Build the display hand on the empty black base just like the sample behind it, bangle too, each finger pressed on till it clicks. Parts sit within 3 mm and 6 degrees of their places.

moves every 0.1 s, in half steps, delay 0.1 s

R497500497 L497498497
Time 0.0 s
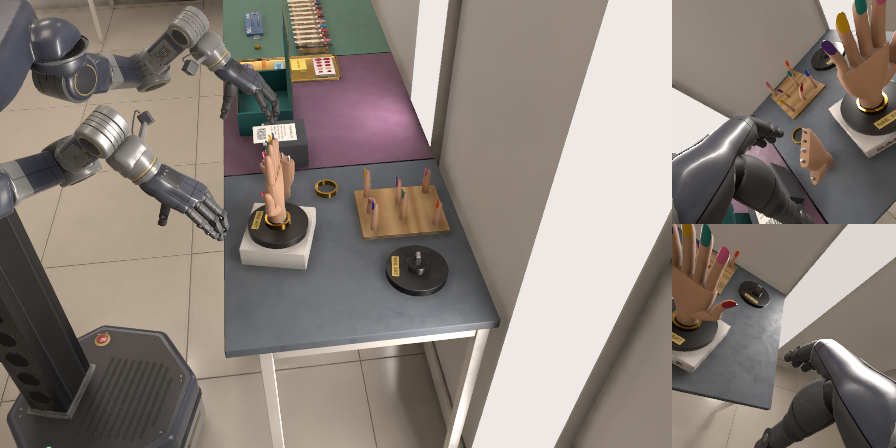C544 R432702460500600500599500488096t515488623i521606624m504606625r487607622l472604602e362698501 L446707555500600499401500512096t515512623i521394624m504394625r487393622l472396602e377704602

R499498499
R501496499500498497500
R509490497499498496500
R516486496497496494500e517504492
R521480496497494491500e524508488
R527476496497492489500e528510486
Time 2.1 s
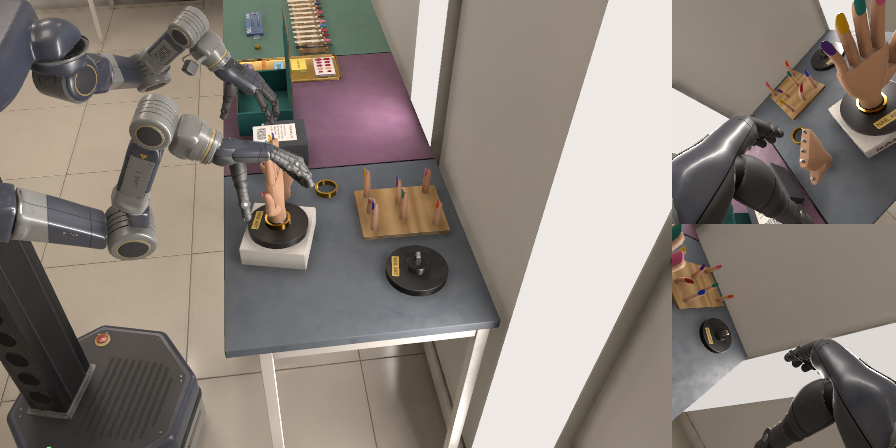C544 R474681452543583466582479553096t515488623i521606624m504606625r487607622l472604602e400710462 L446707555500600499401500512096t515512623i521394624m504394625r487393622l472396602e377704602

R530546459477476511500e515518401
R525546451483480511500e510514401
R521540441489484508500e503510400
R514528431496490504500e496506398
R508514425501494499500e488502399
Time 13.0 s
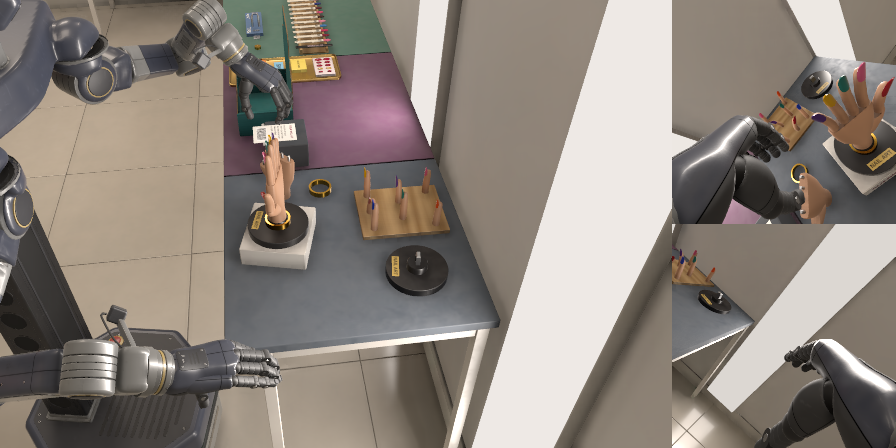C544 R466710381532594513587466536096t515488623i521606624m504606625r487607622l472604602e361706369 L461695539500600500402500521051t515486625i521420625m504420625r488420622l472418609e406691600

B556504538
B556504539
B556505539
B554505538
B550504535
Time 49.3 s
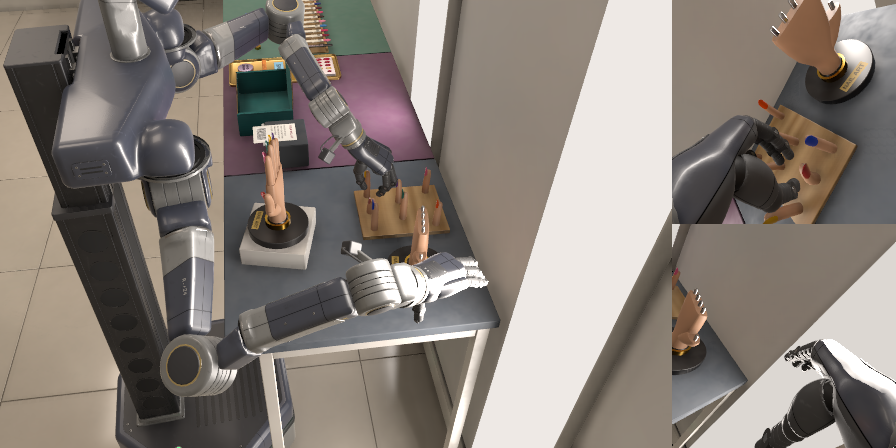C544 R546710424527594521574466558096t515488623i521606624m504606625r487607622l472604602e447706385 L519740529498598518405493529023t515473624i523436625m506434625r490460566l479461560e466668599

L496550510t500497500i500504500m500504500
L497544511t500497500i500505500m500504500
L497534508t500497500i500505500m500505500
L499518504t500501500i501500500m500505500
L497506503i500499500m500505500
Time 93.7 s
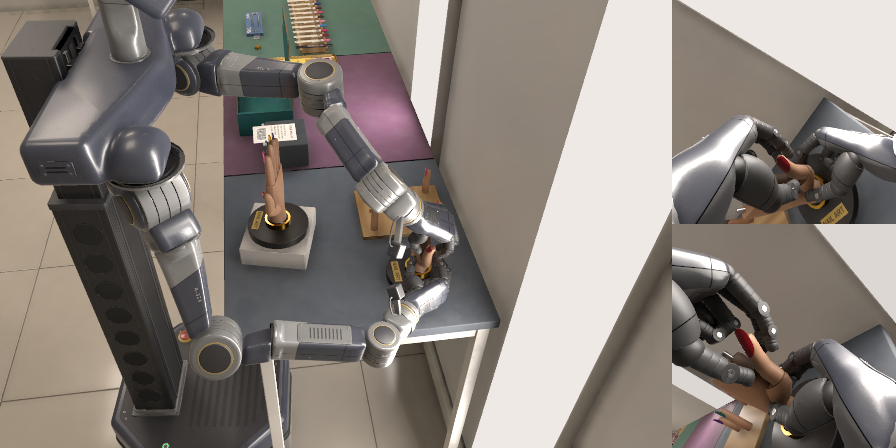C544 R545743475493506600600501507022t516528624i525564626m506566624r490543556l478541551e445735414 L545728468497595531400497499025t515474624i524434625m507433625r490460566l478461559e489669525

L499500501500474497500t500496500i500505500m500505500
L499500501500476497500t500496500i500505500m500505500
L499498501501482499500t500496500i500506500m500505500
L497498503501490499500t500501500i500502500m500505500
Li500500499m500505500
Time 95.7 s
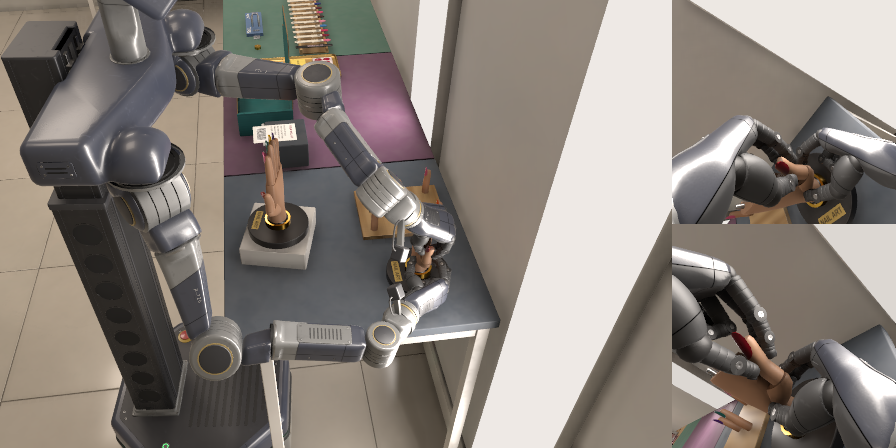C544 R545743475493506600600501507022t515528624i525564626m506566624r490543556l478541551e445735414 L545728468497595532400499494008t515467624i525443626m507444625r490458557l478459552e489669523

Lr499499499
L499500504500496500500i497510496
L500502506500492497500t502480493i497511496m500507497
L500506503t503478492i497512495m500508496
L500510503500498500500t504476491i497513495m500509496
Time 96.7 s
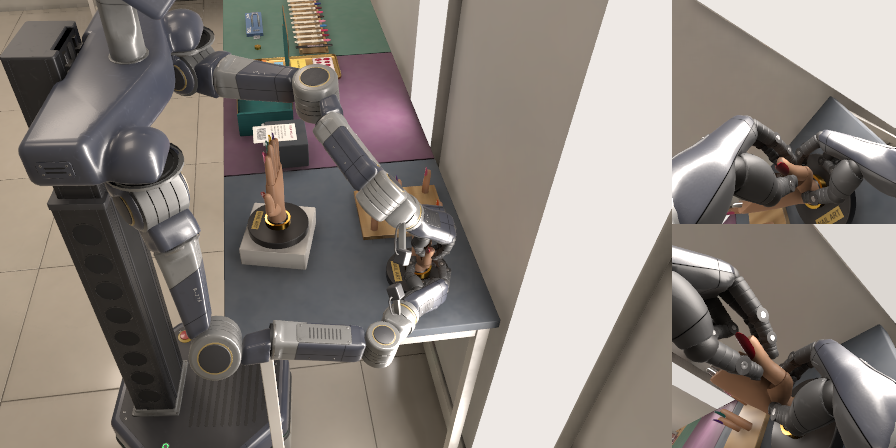C544 R544743475493506600600501507022t515528624i525564626m506566624r490543556l478541551e445735414 L546729467497595532400500491008t514467625i524444626m506444625r489457556l478458551e488670521

L497534506
hold
L497534508
Ri497482493
hold
L496532507
L496522507
L496512507
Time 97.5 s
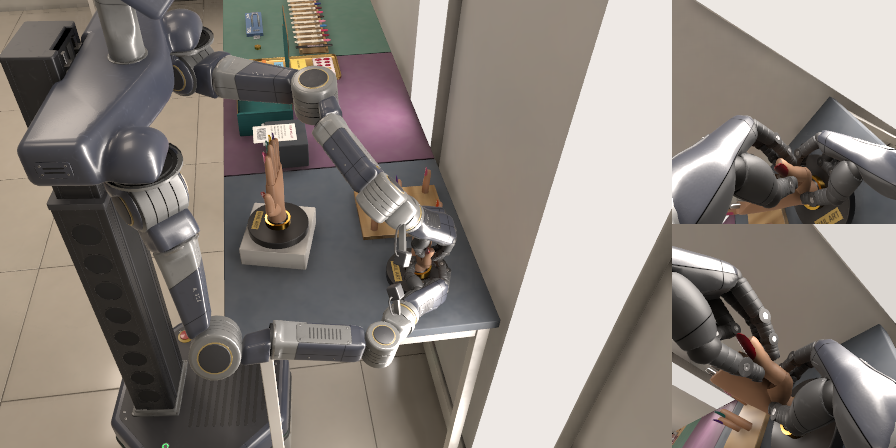C544 R544743475493506600600501507022t515528624i525564626m506566624r490543556l478541551e445735414 L546729467498595532400501491008t513469625i523445625m506445623r489457556l478458551e488671520

L497502508
L496494507
L497492506
hold
hold
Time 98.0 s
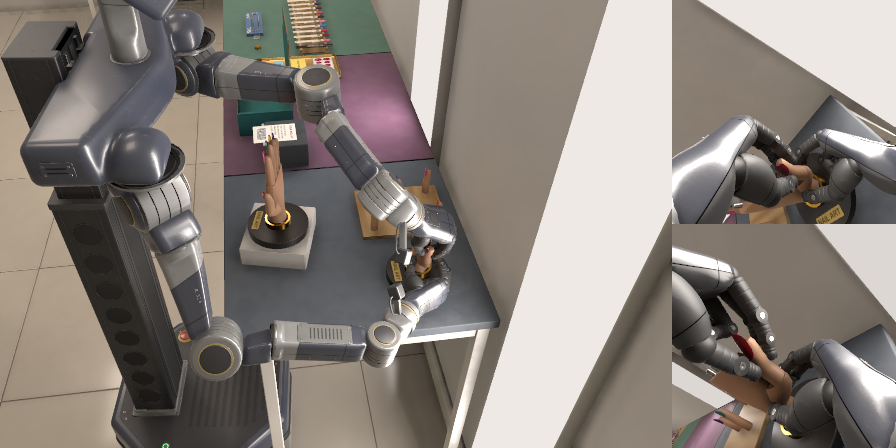C544 R545743475493506600600501507022t516528624i525564625m506566624r490543556l478541551e445736414 L546729468496595532400499491008t514468625i524444626m506445625r489457556l478458551e488670521

L497496503
hold
Rt501516496i497489497m500493498
Rt500503500i499498500m500499500
Rt500499500i500501500m500501500
Rt500498500i501502500m500502500
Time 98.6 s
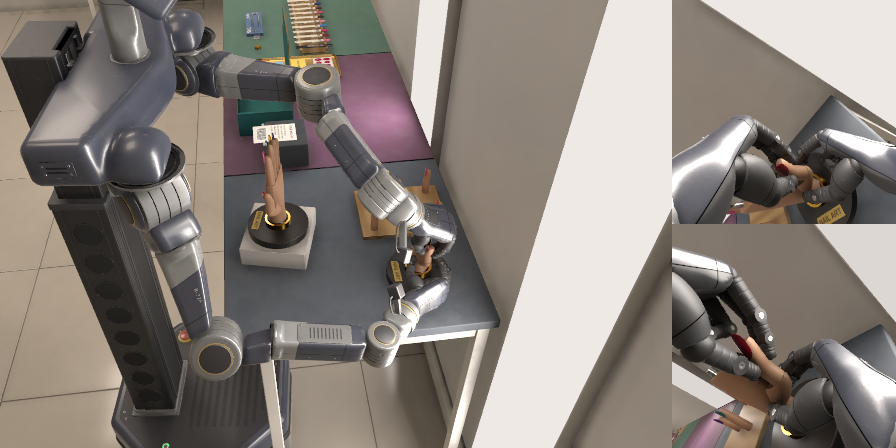C544 R545743475493506600600501507024t516527625i525565626m506567625r490543556l478541551e445735414 L546728468496595531400499491008t514468625i524444626m506445625r489457556l478458551e488670522

Rt500497499i500503499m500503499
Rt499494499i500507499m500506500r500499501l500499501
Rt499487500i499515500m500515501r500498504l500499504
Ri499513500m500511501r500499503l500499503
Rr500499507l501499506
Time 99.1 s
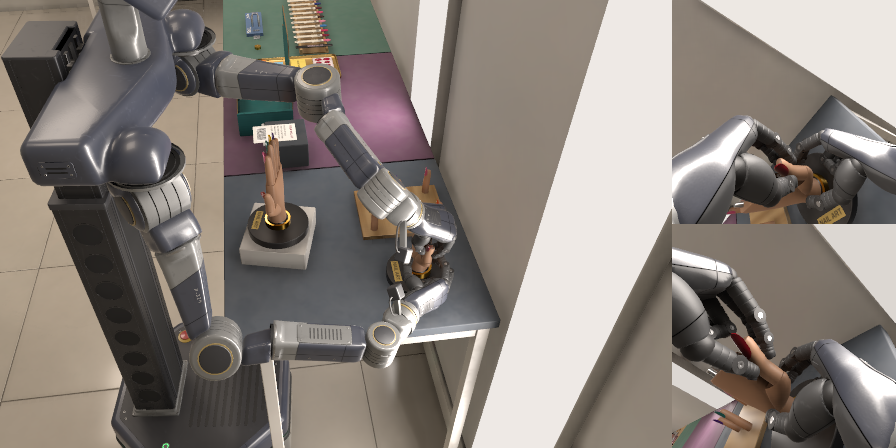C544 R545743475493506600600501507047t515517624i525578626m506579625r490541559l478540554e445736414 L546728468496595531400499491008t514468625i524444626m506445625r489457556l478458551e488670522

Ri499502500l501499504
Rl501499504
Rr500500502
Rl500500501
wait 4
Lt503476491m499511494
hold
hold
hold
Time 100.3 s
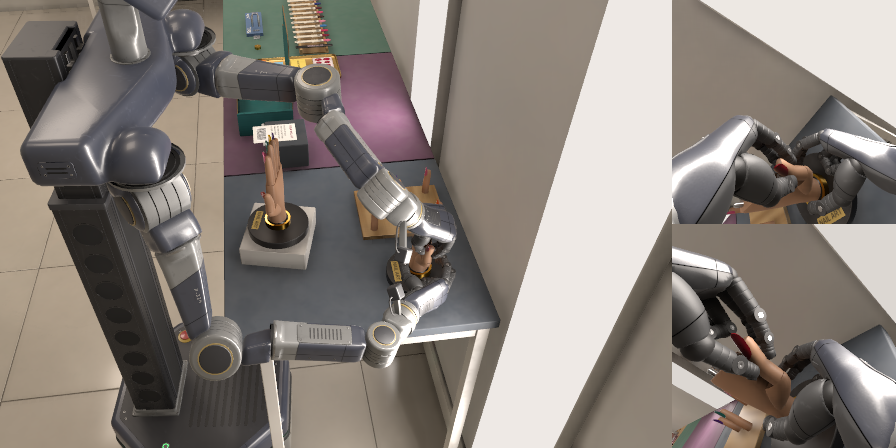C544 R545743475493506600600501507055t515512624i524582626m506582625r490541566l479539560e445736414 L546728468496595531400499491008t513467624i524444626m505445624r489457556l478458551e488670522

hold
R497498497
R499498484
R500496466
R501492449
R502486436e507486473
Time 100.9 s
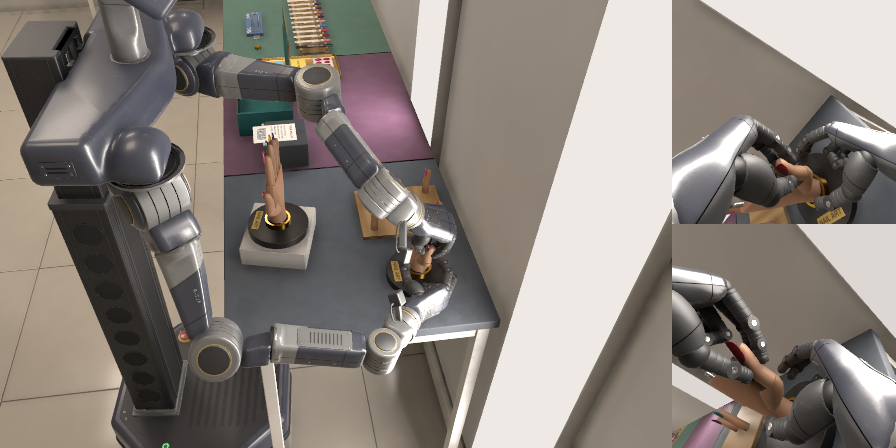C544 R545743470493506600600501507055t515512624i524582626m506582625r490541566l479539560e445735413 L546728468496595531400499491008t513467624i524444626m505445624r489457556l478458551e488670522

R504476426e509480466
R504470421e510476468
R502466419e513474468
R501468429e513476470 Lt504478492m501510495
R501476449 Lt503483495i498510496m501507496
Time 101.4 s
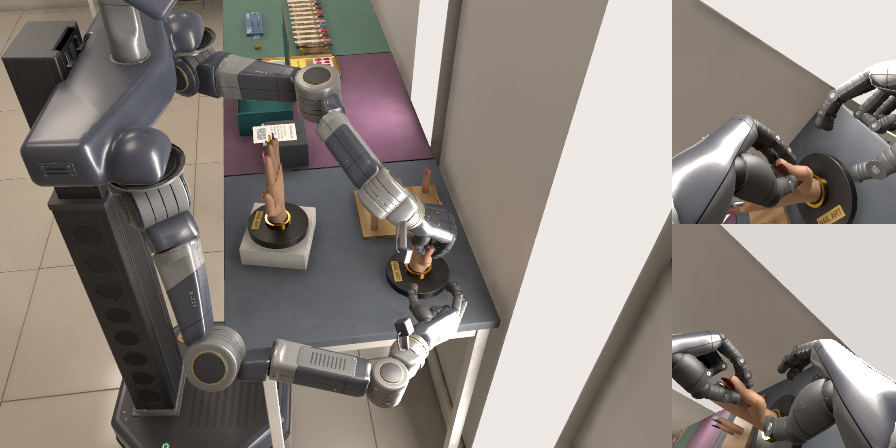C544 R546736449493506600600501507055t515512624i524582626m506582625r490541566l479539560e446730405 L546728468496595531400499491008t513467624i524444626m505445624r489457556l478458551e488670522

R500484469
hold
hold
hold
hold
hold
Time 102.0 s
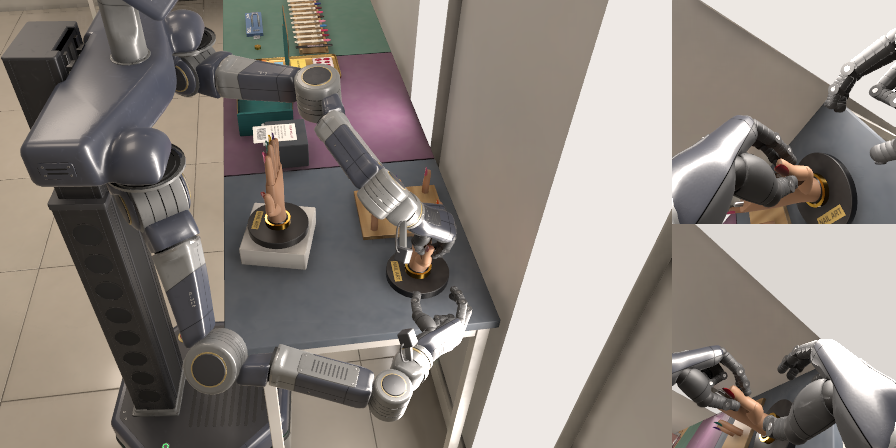C544 R547734443493506600600501507055t515512624i524582626m506582625r490541566l479539560e448727402 L546728468496595531400499491009t514468625i524444626m506445624r489457556l478458551e488670522

hold
R497500503
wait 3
L497500503t501489497i499506498m500505498
L497504503t500498500i500501500m500501500
L497504503t500501500i500499500m500499500
Lt500502500i499497500m500497500
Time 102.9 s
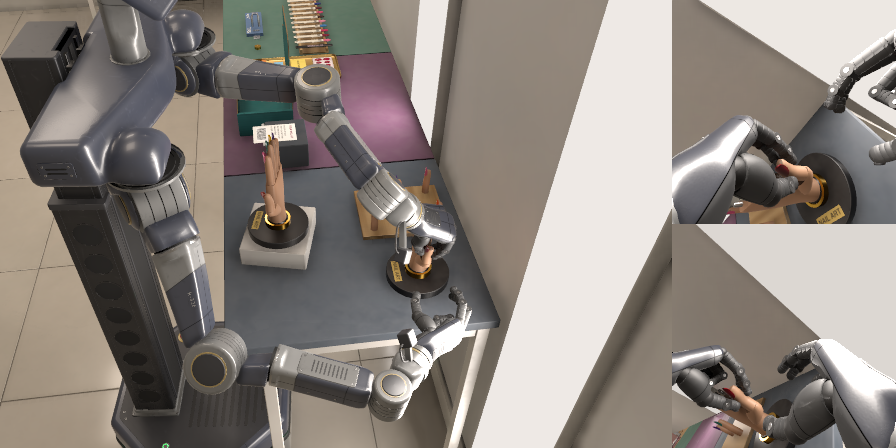C544 R547734443493506600600501507055t515512624i524582626m506582625r490541566l479539560e448728402 L546729468496595531400499491010t514469625i524444626m506445624r489457556l478458551e488670522

R499498501 Lt500503500i500496500m500496500
Lt501505499i500492499m500493500r500501501l500501501
Lt501510499i500486499m500486500r501503503l500500503
Lt501506500i500489500m500488501r500502506l501502505
Lt501503500r500501504l501501503
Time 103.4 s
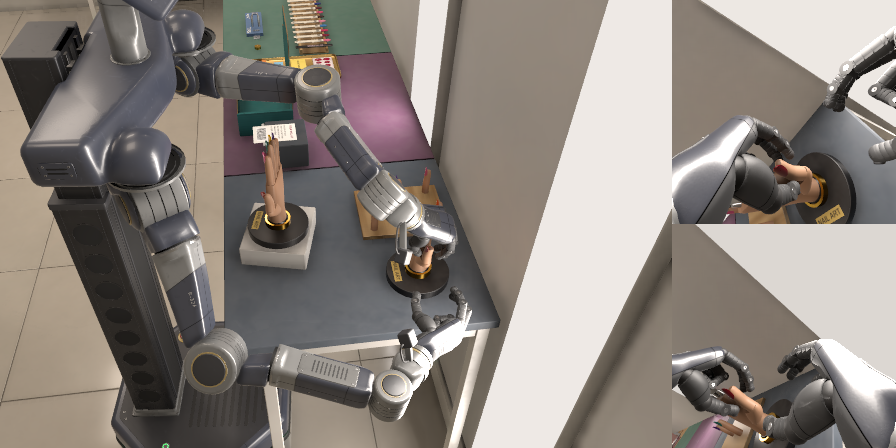C544 R547734443493506600600501507055t515512624i524582626m506582625r490541566l479539560e448728402 L546729468496595531400499491030t514478624i524432625m506433624r490460558l478459553e488671522

L499496501r500500503l501502505
L499484501r500500502l501502503
L497466503r500500502
L498442516499498499500r500500502l500500502e504466513
L500424534497494500500r500500502
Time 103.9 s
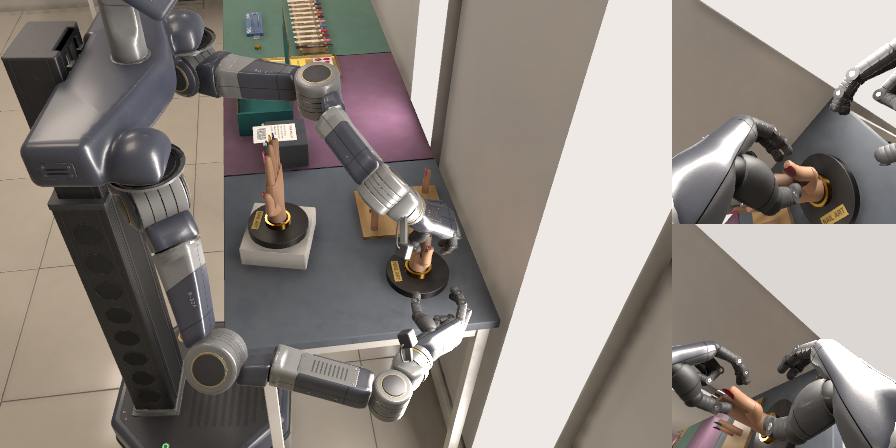C544 R547734443493506600600501507055t515512624i524582626m506582625r490541566l479539560e448728402 L546726468496595531400499491035t515479624i524428625m506428625r490460563l479462558e488669522

L505432568493490499500r500500502
L509454598490486498500r500500502
L511484618487482498500e517486612
L511508623487480498500e509498615
L508526623489480497500e500510612
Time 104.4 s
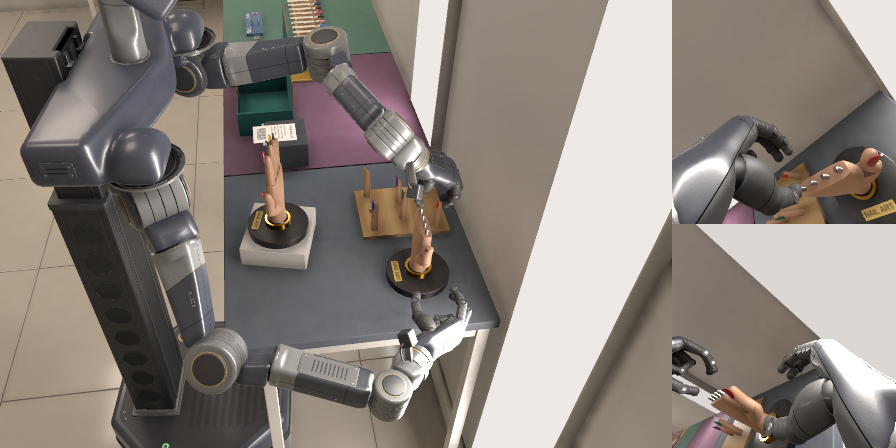C544 R547734443493506600600501507055t515512624i524582626m506582625r490541566l479539560e448728402 L548713491495597523402500478035t515479624i524428625m506428625r490460566l479461560e492660543

L508536620489482497500e492518609
L510538622489482497500e483520606
L510538622489482497500e478524597
L510540622489482494500e471526593
L510538622489480494500e464524589
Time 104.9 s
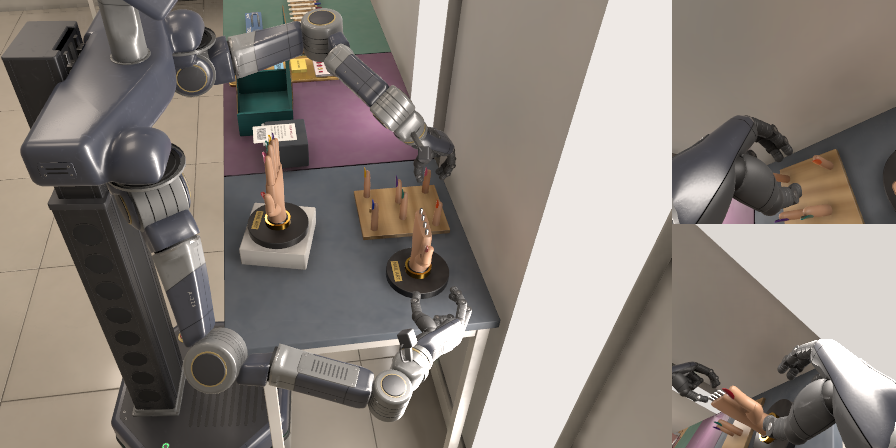C544 R547734443493506600600501507055t515512624i524582626m506582625r490541566l479539560e448728402 L551722520495599512407500463035t515479624i524428625m506428625r490460566l479461560e489665573

L509536617490482496500e461526580
L507534605492484494500e461524566
L506524578493488496500
L502516548497492497500
L500504523499496499500
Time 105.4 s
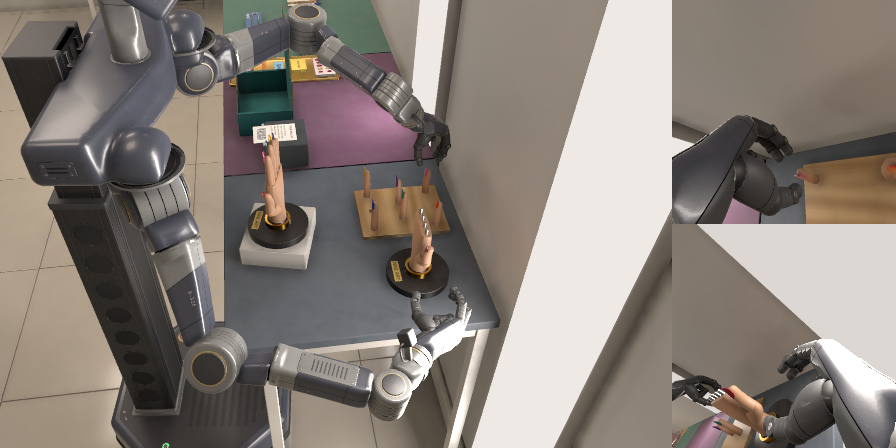C544 R547734443493506600600501507055t515512624i524582626m506582625r490541566l479539560e448728402 L554731549499600502414500449035t515479624i524428625m506428625r490460566l479461560e479671593

hold
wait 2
L499498501
hold
L499506501t500494500i500505500m500505500
L499522501
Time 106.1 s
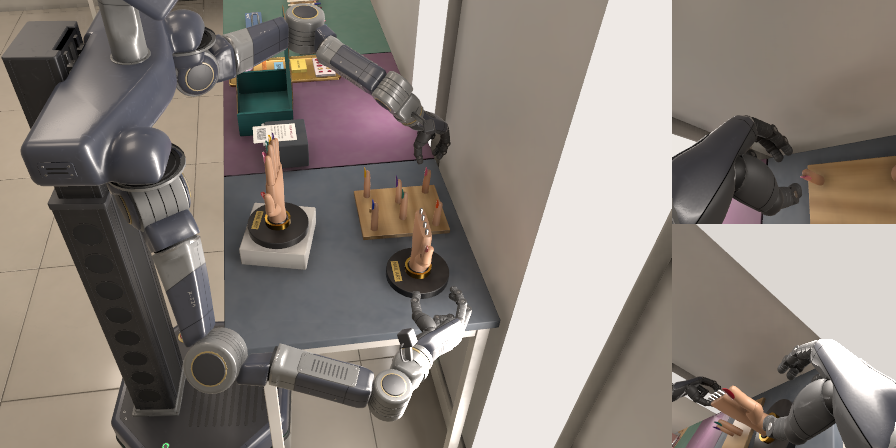C544 R547734443493506600600501507055t515512624i524582626m506582625r490541566l479539560e448728402 L554732551499600502415500448035t515479624i524428625m506428625r490460566l479461560e478672595

L499538501t500495500i500506500m500505500
L500548503t500495500i500506500m500505500e503522494
L500552503501500499500t500496500i500506500m500505500e503520494
L499550501t500496500i500506500m500505500
L497544500t500496500i500506500m500505500
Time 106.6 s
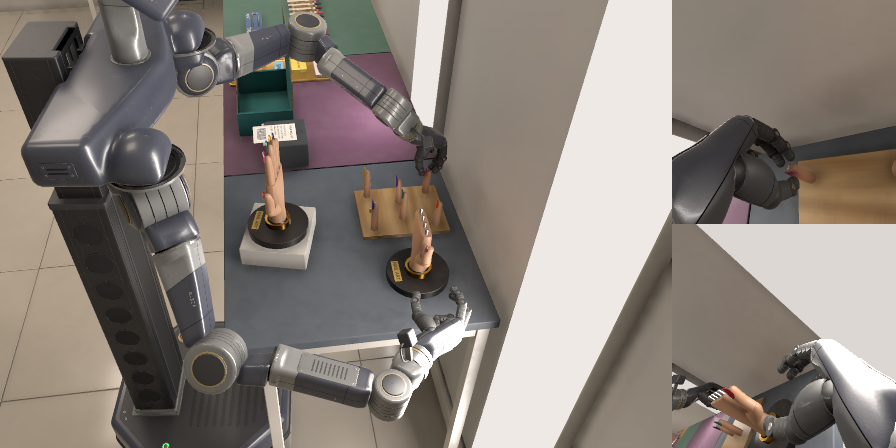C544 R547734443493506600600501507055t515512624i524582626m506582625r490541566l479539560e448728402 L554744552500600502415501448017t515470625i524438626m506437625r490460566l479461560e478676594

L497538500t500495500i500506500m500505500
L499526501t500495500i500506500m500505500
L499512501t500500499i499501500m500505500
Lt500496499i499503499m500501500
Lt501491497i498505498m500502498r500499499l500500499
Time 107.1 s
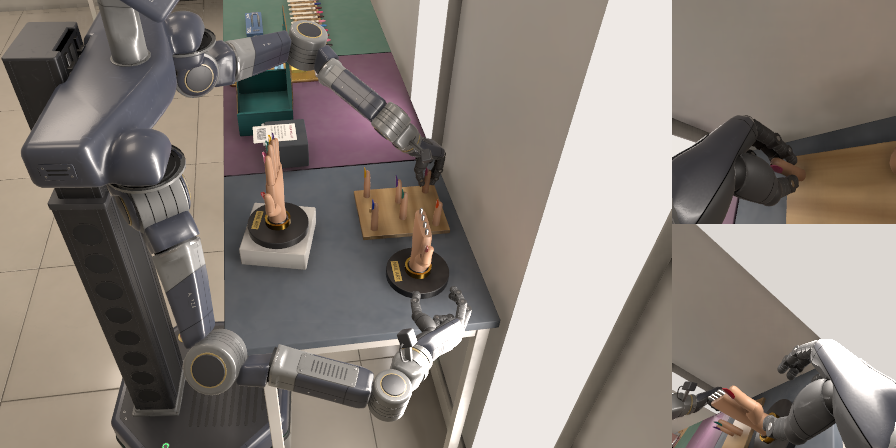C544 R547734443493506600600501507055t515512624i524582626m506582625r490541566l479539560e448728401 L554751552500600502415501448010t515468625i524443626m506444626r490460566l479461560e478681593

Lt501486496i499507497m500503497r500500497l501500497
Lt501486496m500504498
Lm500505498r500500497l501499497
L497490503t502481494i497509497m500508497r500500497l501500497
L499474501t503477492i497512496m499511495r500500497l500500498
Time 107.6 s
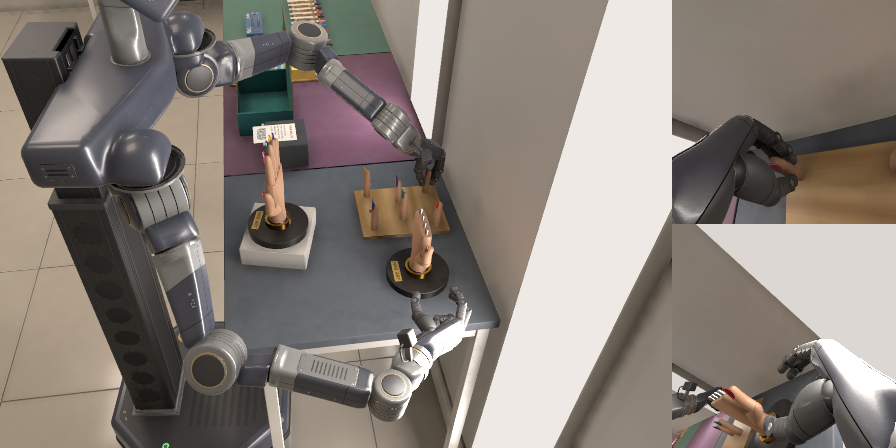C544 R547734443493506600600501507055t515512624i524582626m506582625r490541566l479539560e448728402 L554751552500600502415501448008t515466624i525444626m506443625r490460562l479461556e478681593

L499448499i497513495r500500497l500500498e501472501
L496426496m499512494r500499497l500500498e501456504
Re503498500 L492416474t503479492l500499498e509456492
L491418439e523466469
L488426411r500499498l500499498e533466448
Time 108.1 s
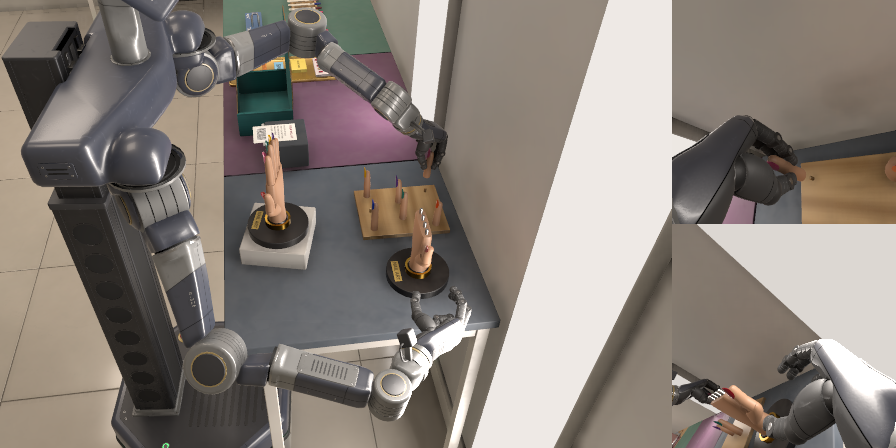C544 R547734443493506600600501507055t515512624i524582626m506582625r490541566l479539560e448728402 L553734548500600502415501448006t514464624i525445626m506442626r490459558l479460553e479674594

L484438395500502500500e538472435
L484444387e538472424
L483448382m500512493r499499499l500499499e538476410
L482450381e532480404
L482452381500502500500e525480400
